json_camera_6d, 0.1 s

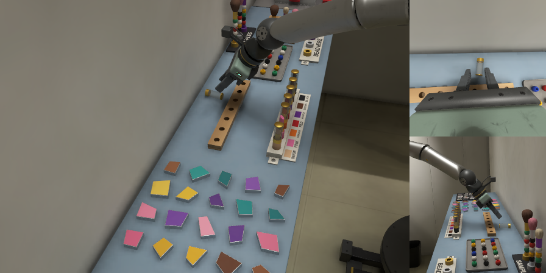R 50 -153 1154, -52 45 73, 29 -71 64, 32. Base. Camera 689, -3 -77 -64
{"arm": {"position": [0.050, -0.153, 1.154], "rotation": [-0.805, -0.544, -0.235, 0.292, -0.709, 0.641], "gripper": 0.032}, "base": [0.000, 0.000, 0.000]}

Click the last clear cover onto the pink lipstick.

{"arm": {"position": [0.041, -0.153, 1.170], "rotation": [-0.712, -0.688, -0.141, 0.439, -0.594, 0.674], "gripper": 0.032}, "base": [0.000, 0.000, 0.000]}
